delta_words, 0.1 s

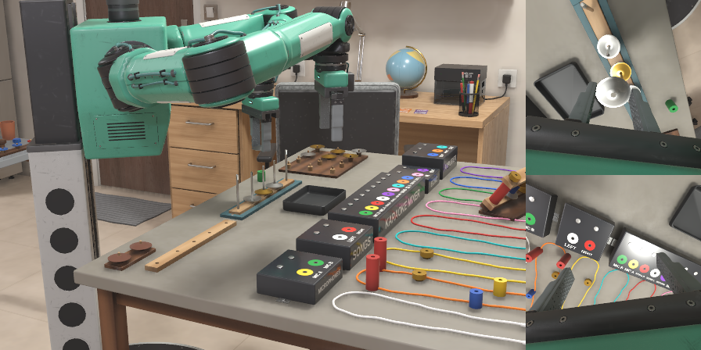R 131 324 1478, 0 100 0, -12 0 99, 110. L -14 421 1755, 0 100 1, -46 0 89, 44. Base. Camera 569, -1 27 96, 100 2 0

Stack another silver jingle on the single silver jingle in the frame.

R right 0 L left 19 down 24 near 23 tipaway 0 close 9 B500500500
